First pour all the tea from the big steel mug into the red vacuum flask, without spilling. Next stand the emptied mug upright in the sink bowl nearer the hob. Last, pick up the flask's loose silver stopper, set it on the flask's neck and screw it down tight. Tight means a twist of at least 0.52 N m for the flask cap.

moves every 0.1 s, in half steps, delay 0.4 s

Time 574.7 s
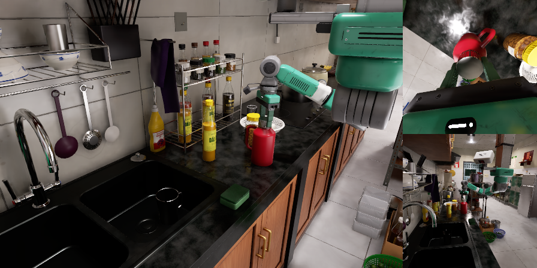C523 R563602510500600500477500597052e634579474

R500506500500506500524e511482500
R500496500e508478503
R500494500e510474504
R500494500e511474503
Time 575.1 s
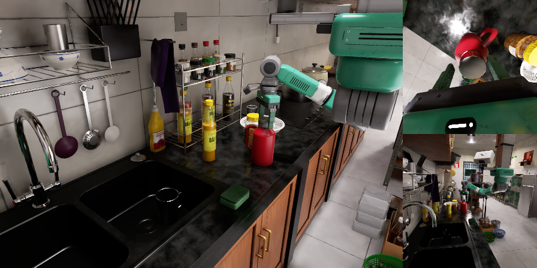C523 R563603508500600500478500597095e635578474

R501486501e508470506
R500474500e511464506
R501456499e512440510
R502442496504500502500e521418508
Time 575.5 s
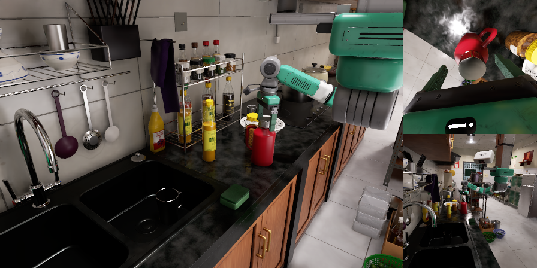C523 R563602508500600500479500598110e637573475

R503428486511500503500e538398497
R506422478520500506500e547392483
R509430472521500508500e546406476
R508444473520500506500e537426473
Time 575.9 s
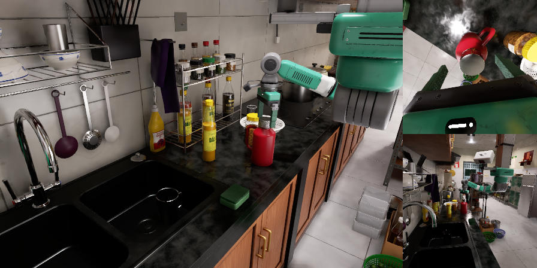C523 R563596508500600500480500598110e640562477

R505460479515500505500e526452478
R503474486511500503500e520474484
R502486493506500503500
hold
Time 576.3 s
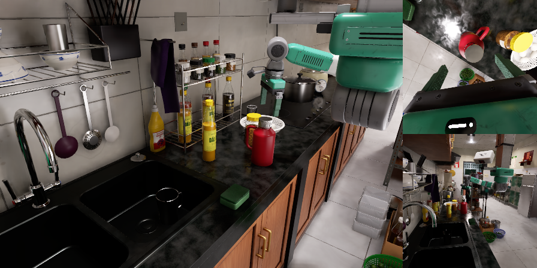C523 R564582504497599513480487597110e648544473

hold
hold
hold
hold
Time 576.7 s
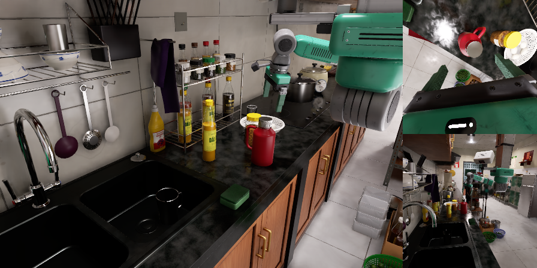C523 R565577502495598520480479596110e650540471

hold
hold
hold
hold
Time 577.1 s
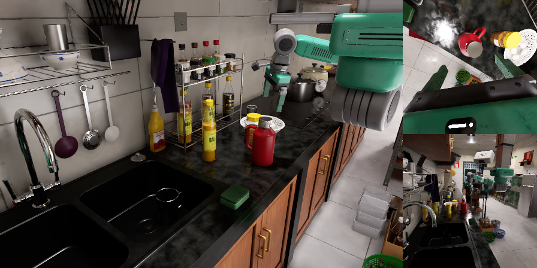C523 R565577502494598520480480596110e650540471

hold
hold
hold
hold
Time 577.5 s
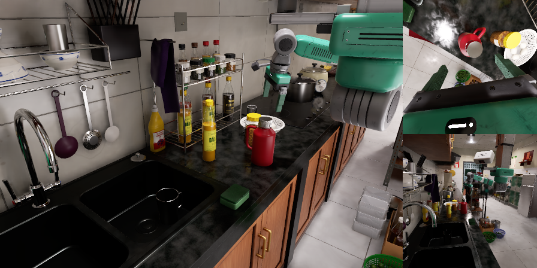C523 R565577502494598520480480596110e650540471

hold
hold
hold
hold
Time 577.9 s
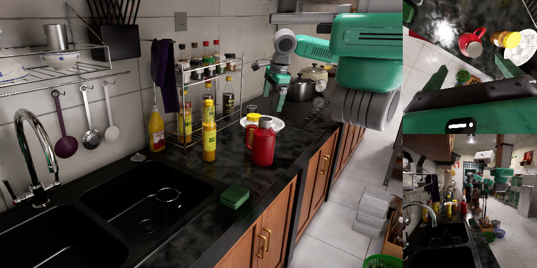C523 R565577502494598520480480596110e650540471

hold
hold
hold
hold
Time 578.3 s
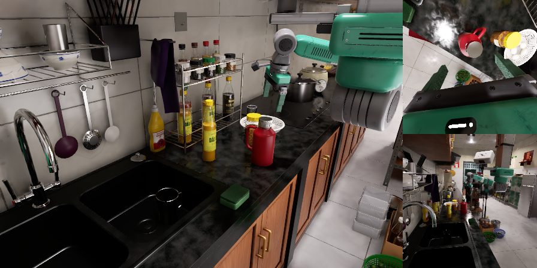C523 R565577502494598520480480596110e650540471

done
